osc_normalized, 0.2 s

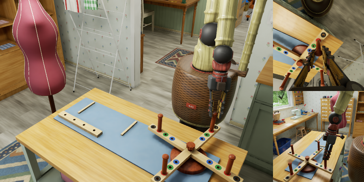R 351 172 184, 19 11 -98, -47 88 1, 24. Camera 1309 325 875, -72 -44 -54, -52 85 0

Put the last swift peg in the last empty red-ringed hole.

[-0.002, 0.001, -0.009, -0.007, -0.003, 0.000, 0.78]
